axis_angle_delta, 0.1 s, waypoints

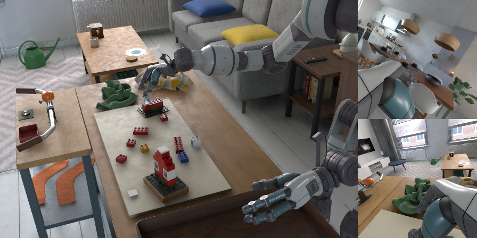R 426 -849 120, 63 -15 -76, -26 -97 -2, 25, tips 22 27 153, 22 90 154, 9 54 92. L 762 120 288, 57 -72 -39, -82 -53 -22, 119, tips 21 14 152, 30 -130 154, 6 -130 154. Base. Camera 1413 649 1030, -53 -67 -52, -77 64 -4

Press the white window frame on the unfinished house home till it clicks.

right position: -0.4 0.0 -2.0; rotation: 0.32 0.92 0.20 0.4; gripper: 2.5; thumb: 0.0 0.0 0.0; index: 0.0 -0.1 0.0; middle: 0.0 0.0 0.0
left position: 0.0 0.0 -0.1; rotation: -0.57 0.79 -0.20 0.1; thumb: 0.0 0.0 0.0
base: 0.0 0.1 0.0
